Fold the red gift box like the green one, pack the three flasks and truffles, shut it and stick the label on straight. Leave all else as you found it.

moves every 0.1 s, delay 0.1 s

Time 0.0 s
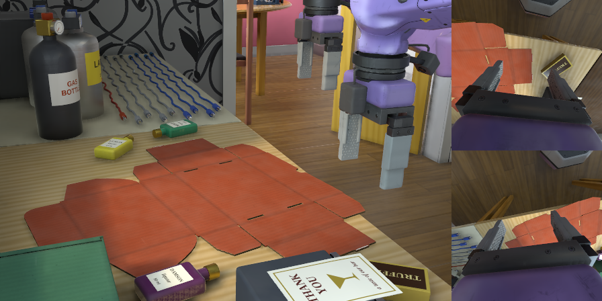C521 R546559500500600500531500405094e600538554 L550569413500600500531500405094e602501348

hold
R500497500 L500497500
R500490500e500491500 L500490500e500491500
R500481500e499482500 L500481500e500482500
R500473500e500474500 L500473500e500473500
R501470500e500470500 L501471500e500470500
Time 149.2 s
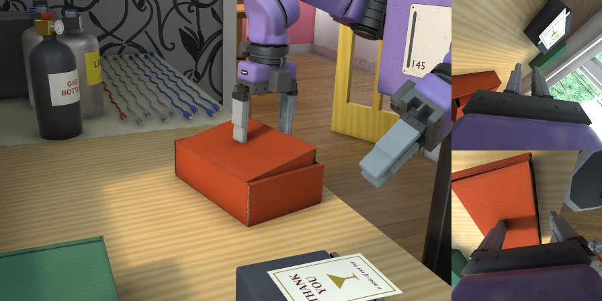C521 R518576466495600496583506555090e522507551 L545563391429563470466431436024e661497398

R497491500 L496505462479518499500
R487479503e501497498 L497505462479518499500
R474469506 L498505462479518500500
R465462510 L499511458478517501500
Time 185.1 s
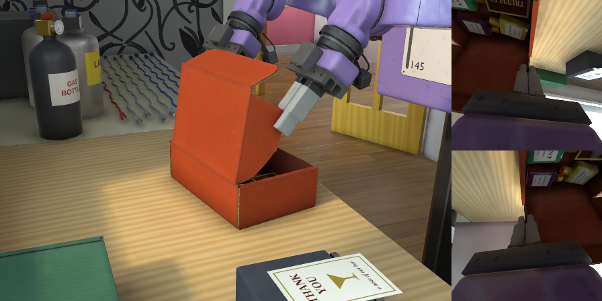C521 R491560477446573458562501421006e521516583 L521561431441576473546504411006e622516399

R514508497490521509500 L504508514497481513500
R513511499489516512500 L505511512494486515500
R512514502488510516500 L507514509491492518500
R511517504487504519500 L509517508489497520500
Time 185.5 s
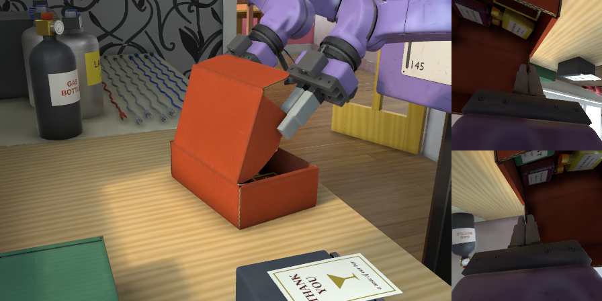C521 R495563476430561463544497410006e519515578 L522563435437566458561508421006e618515402

R511518505488501519500 L510517507488500520500e495516499
R509517505489498518500 L509517505488502518500
R507516505492496517500 L508515503488503515500
R505515505494495516500 L507514502488505513500
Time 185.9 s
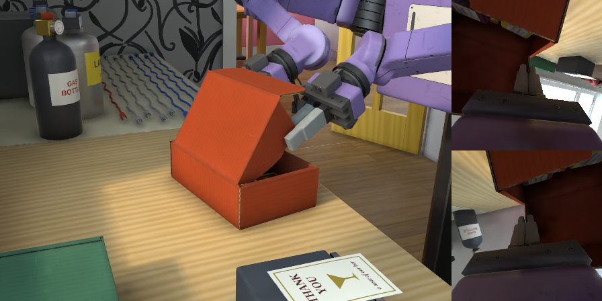C521 R498568478419541458544494410005e518521577 L525569436426545450560511421006e616520402

R504513505495495515500e498520503 L506513502489505512500
R503510504496496511500 L504510501492504509500
hold
L501502501
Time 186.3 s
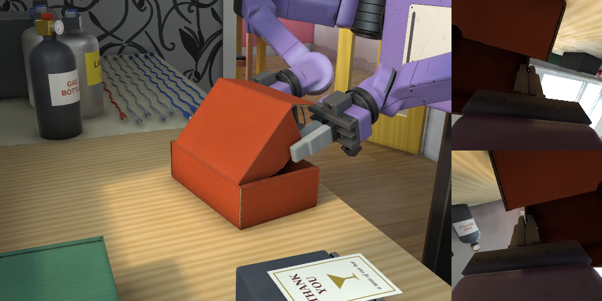C521 R499572479416525451549496413005e517526578 L526573437419530449555508417006e616523401

hold
hold
hold
R500500500500500500510
R500500500500500500509
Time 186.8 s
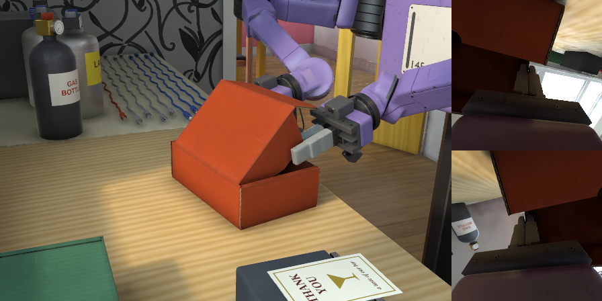C521 R500572479416524451549496413005e517526578 L527573437419529449555508417006e616524401

hold
hold
R503499502501500500500
R515495511503496502500
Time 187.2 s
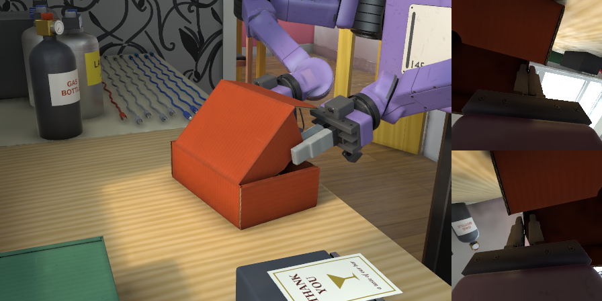C521 R500572479416524451549496413015e517526578 L527573437419529449555508417006e616524401

R524490523506493503500
R509487534512492499500
R484484541517494493516
R467483543521495489500
